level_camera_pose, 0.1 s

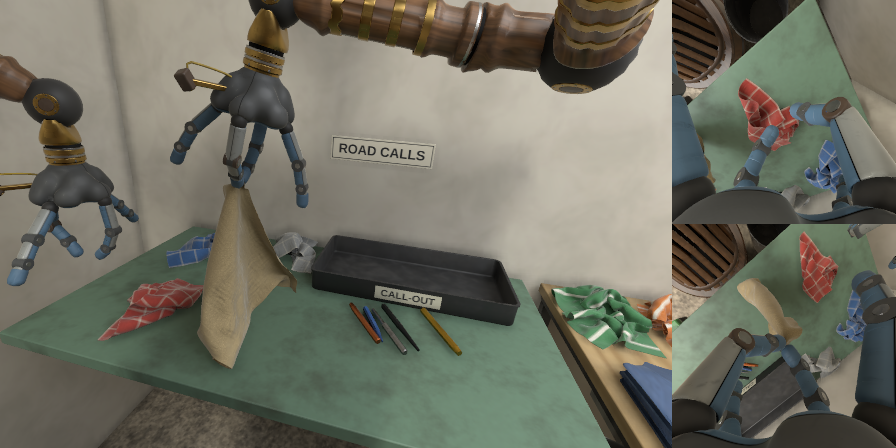R -160 149 577, -25 97 8, 12 -5 99, 0, tips 0 -10 175, 115 0 177, 0 9 175, -116 0 177. L -489 327 617, 0 100 0, -100 1 8, 29, tips 0 25 179, 146 0 157, 0 -24 179, -146 0 157. Base. Camera 485, 2 36 93, 100 -6 0
R460537394475597508512495599000t500500500i500500500m500500500r500500500 L378582404500600500400501508029t500500500i500500500m500500500r500500500 B500500500

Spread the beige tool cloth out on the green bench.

R457528394468594510506492599000t500504498m500494496 L378582404500600500400500508029r499500499
